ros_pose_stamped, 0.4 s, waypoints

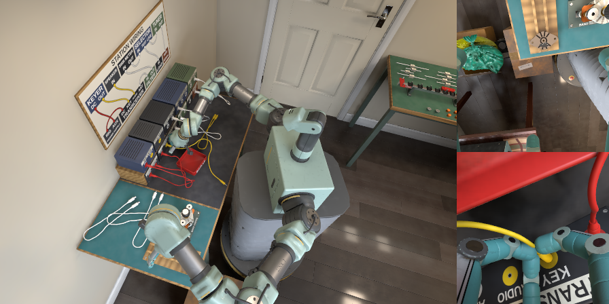R 532 -316 24, 46 -17 -87, 88 18 43, 1, tips 0 -4 131, 13 3 132, -7 2 131. L 459 281 309, 0 0 -100, 0 -100 0, 142, tips 0 82 147, 71 -41 147, -71 -41 147. Base. Camera 352 508 1190, -8 -55 -83, -100 6 5
right_pose: {position: {x: 0.5320, y: -0.3161, z: 0.0236}, orientation: {x: 0.633, y: 0.732, z: 0.089, w: 0.237}}
right_gripper: {position: 0.0008}
right_thumb: {thumb_x: 0.0000, thumb_y: -0.0044, thumb_z: 0.1313}
right_index: {index_x: 0.0129, index_y: 0.0035, index_z: 0.1324}
right_middle: {middle_x: -0.0072, middle_y: 0.0019, middle_z: 0.1311}
left_pose: {position: {x: 0.4594, y: 0.2810, z: 0.3092}, orientation: {x: 1.000, y: 0.000, z: -0.002, w: 0.000}}
left_gripper: {position: 0.1421}
left_thumb: {thumb_x: 0.0000, thumb_y: 0.0820, thumb_z: 0.1466}
left_index: {index_x: 0.0711, index_y: -0.0410, index_z: 0.1465}
left_middle: {middle_x: -0.0711, middle_y: -0.0410, middle_z: 0.1465}
base: {forward: 0.0000, left: 0.0000, turn_left: 0.000}

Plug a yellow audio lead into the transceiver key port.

right_pose: {position: {x: 0.5332, y: -0.3165, z: 0.0248}, orientation: {x: 0.633, y: 0.730, z: 0.089, w: 0.241}}
right_gripper: {position: 0.0143}
right_thumb: {thumb_x: 0.0000, thumb_y: 0.0098, thumb_z: 0.1179}
right_index: {index_x: -0.0111, index_y: -0.0063, index_z: 0.1100}
right_middle: {middle_x: 0.0109, middle_y: -0.0059, middle_z: 0.1112}
left_pose: {position: {x: 0.4579, y: 0.2815, z: 0.3101}, orientation: {x: 1.000, y: 0.001, z: -0.001, w: 0.001}}
base: {forward: -0.0003, left: 0.0002, turn_left: 0.000}
